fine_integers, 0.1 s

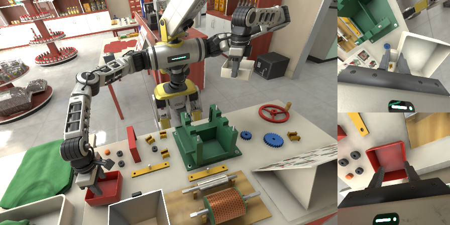R 553 -440 91, 0 0 -100, 100 -10 0, 55. L 346 182 320, 0 0 -100, -75 66 0, 22. Base. Camera 923 -193 661, -77 10 -63, 21 97 -11
55251,-43991,9072,23275,21086,43,5474,34566,18159,32031,12936,-28603,23,2224,0,0,0

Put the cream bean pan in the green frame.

55269,-43973,9071,23274,21079,50,5474,33526,16974,31224,10590,-29504,43,0,0,2,1
